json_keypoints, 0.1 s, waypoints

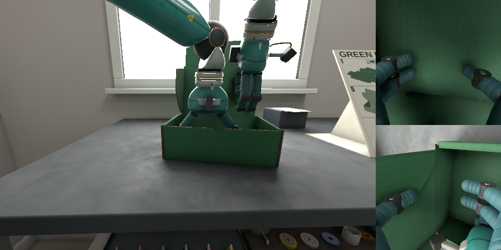R 599 -94 127, 51 1 -86, -86 0 -51, 59, tips 0 -38 137, 12 38 138, -12 38 138. L 539 -5 15, 7 0 -100, 3 -100 0, 64, tips 0 42 140, 12 -40 142, -12 -40 141. Base. Camera 189 9 153, 97 9 -23, 9 -100 0
{"right": {"points": [538.4, -95.4, 230.6, 633.0, -94.2, 146.9, 565.1, -93.8, 107.2], "thumb": [0.0, -37.7, 137.2], "index": [11.5, 38.0, 138.4], "middle": [-11.5, 38.0, 138.1]}, "left": {"points": [530.8, -5.4, 134.6, 539.9, -47.1, 14.7, 537.7, 37.3, 15.0], "thumb": [0.0, 41.5, 140.4], "index": [11.5, -40.1, 141.6], "middle": [-11.5, -39.9, 141.1]}, "base": [0.0, 0.0, 0.000]}

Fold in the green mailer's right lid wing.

{"right": {"points": [518.8, -97.1, 230.7, 614.4, -96.0, 147.5, 544.0, -95.7, 106.5], "thumb": [0.0, -39.8, 137.4], "index": [11.5, 38.2, 138.4], "middle": [-11.5, 38.2, 138.2]}, "left": {"points": [529.8, -2.9, 123.2, 539.1, -47.4, 3.9, 536.9, 40.0, 3.1], "thumb": [0.0, 44.5, 140.5], "index": [11.5, -39.9, 141.7], "middle": [-11.5, -40.4, 144.9]}, "base": [-0.1, -0.3, 0.001]}
